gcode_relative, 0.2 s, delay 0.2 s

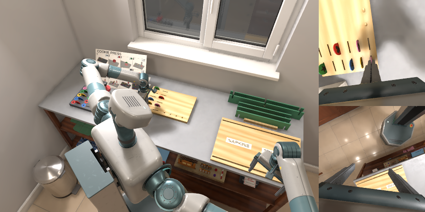R 470 -393 333, 0 0 -100, 0 100 0, 128. L 435 501 50, 0 0 -100, -86 -51 0, 1. Base. Camera -101 -451 1330, 36 53 -77, 80 -60 -4

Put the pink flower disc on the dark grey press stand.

T2 G91 G1 X-14.8 Y34.6 Z15.2 A0.0 B0.0 C0.0 S0.3
